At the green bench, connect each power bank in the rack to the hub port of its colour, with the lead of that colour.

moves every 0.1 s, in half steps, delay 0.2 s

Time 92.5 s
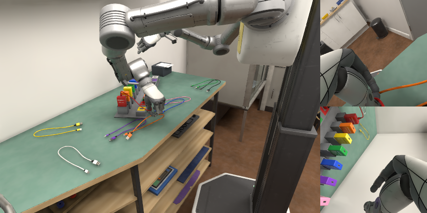C528 R471573563439564546440500420011t515531635i516570636m507547580r489544571e594572576 L490622453500600500430500571000t517467622i522456619m507451568r489454560e471520410

Lt503471487
L502496498t503471486i505518482
L504490497500498500500t503471487
L506482499500496498500t503471487
L508474501500494498500t503471487
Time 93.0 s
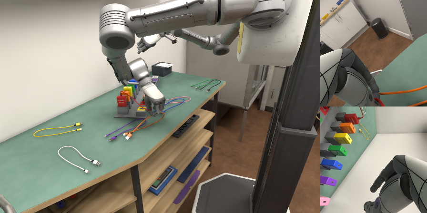C528 R471573563439564546440500420011t515531635i516570636m507547580r489544571e594572576 L490622453500600500430500571000t517468622i522456619m507451568r489453560e471520410

L510464500500492498500t503471487
L512454502498488498500t503470487
L517444503495486497500t503470487
L519434503495484497500t503470487
L521426503495482497500t503470487
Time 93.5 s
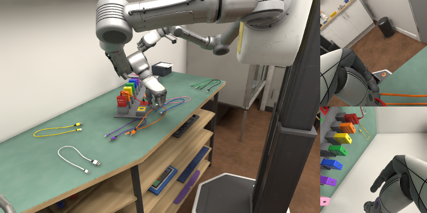C528 R471573563439564546440500420011t515531635i516570636m507547580r489544571e594572576 L493613454502600498424502565000t517468622i522456619m507451568r489453560e470515408

L527414502495480495500t503470487
L530404499495476495500t503470487
L534396495495474495500t503469488e500444476
R507492491 L539388490495474497500t503469488i503514486
L539382490498474498500t503469489i504514486
